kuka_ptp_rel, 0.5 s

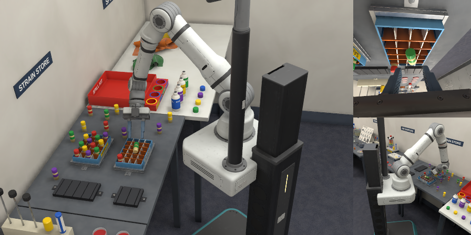R joints -20 42 118 50 55 21, 382 262 101, -49 49 -72, -69 -72 -1, 42. Torso joints 532. Base. Camera -846 1051 1190, 63 -52 -57, -66 -75 -4

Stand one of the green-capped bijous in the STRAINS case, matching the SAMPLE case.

PTP_REL {A1 0.57, A2 0.67, A3 0.27, A4 1.32, A5 0.06, A6 -0.76}
